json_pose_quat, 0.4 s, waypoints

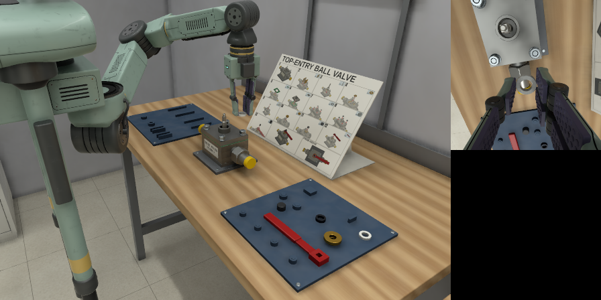R 602 -52 181, 1 -1 -100, 98 -17 1, 24. Base. Camera 73 -834 534, 46 76 -46, 85 -52 0
{"arm": {"position": [0.602, -0.052, 0.181], "rotation": [0.006, 0.766, 0.642, 0.002], "gripper": 0.024}, "base": [0.000, 0.000, 0.000]}

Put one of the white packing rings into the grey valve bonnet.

{"arm": {"position": [0.587, 0.015, 0.180], "rotation": [0.002, 0.767, 0.642, 0.001], "gripper": 0.023}}
